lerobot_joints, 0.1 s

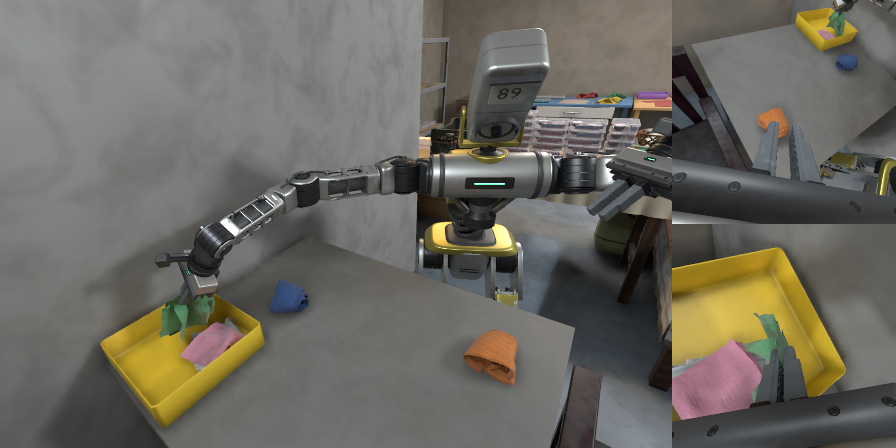R joints 96 67 -102 48 60 -73 24, 460 -731 143, 5 -62 -79, -61 -64 47, 3. L joints 117 73 -81 125 126 -64 -10, 354 142 348, 29 -71 -64, -92 -38 0, 14. Torso joints 336. Base. Camera 982 -187 637, -86 -23 -45, -22 97 -8
{"right_j1.pos": 96.0, "right_j2.pos": 66.7, "right_j3.pos": -101.6, "right_j4.pos": 47.7, "right_j5.pos": 59.5, "right_j6.pos": -73.3, "right_j7.pos": 23.9, "right_grip.pos": 3, "left_j1.pos": 116.9, "left_j2.pos": 73.5, "left_j3.pos": -80.8, "left_j4.pos": 125.0, "left_j5.pos": 126.5, "left_j6.pos": -63.7, "left_j7.pos": -9.7, "left_grip.pos": 13, "t1.pos": 335.6, "forward.pos": 0.0, "left.pos": 0.0, "turn_left.pos": 0.0}

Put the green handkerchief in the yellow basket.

{"right_j1.pos": 95.0, "right_j2.pos": 64.8, "right_j3.pos": -101.8, "right_j4.pos": 45.5, "right_j5.pos": 59.3, "right_j6.pos": -74.1, "right_j7.pos": 25.5, "right_grip.pos": 3, "left_j1.pos": 117.0, "left_j2.pos": 73.5, "left_j3.pos": -80.8, "left_j4.pos": 125.0, "left_j5.pos": 126.5, "left_j6.pos": -63.7, "left_j7.pos": -9.7, "left_grip.pos": 13, "t1.pos": 335.6, "forward.pos": 0.0, "left.pos": 0.0, "turn_left.pos": 0.0}
